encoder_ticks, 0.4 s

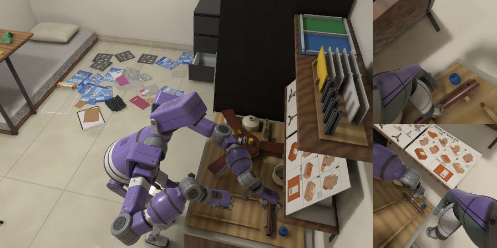R joints 114 91 -51 128 89 -69 26, 452 -301 1061, 20 6 -98, 95 25 21, 20, tips 15 22 124, 15 71 125, 6 43 74, -10 40 66. L joints 114 -10 -83 54 36 -70 67, 673 -156 876, 17 -1 -99, -98 5 -17, 38, tips 15 -20 124, 24 -73 125, 6 -74 125, -10 -40 66. Torso joints 327. Base. Camera 454 -946 2181, -17 69 -71, 97 23 -1
3346,3081,1469,3505,3058,1268,2349,20,15,22,124,15,71,125,6,43,74,-10,40,66,3350,1935,1100,2662,2458,1252,2816,38,15,-20,124,24,-73,125,6,-74,125,-10,-40,66,327,0,0,2048

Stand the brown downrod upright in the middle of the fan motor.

3347,3081,1470,3504,3059,1267,2348,20,15,23,124,15,71,125,6,44,75,-10,40,66,3354,1920,1071,2634,2460,1266,2846,39,15,-20,124,24,-73,125,6,-74,125,-10,-40,66,326,0,0,2048
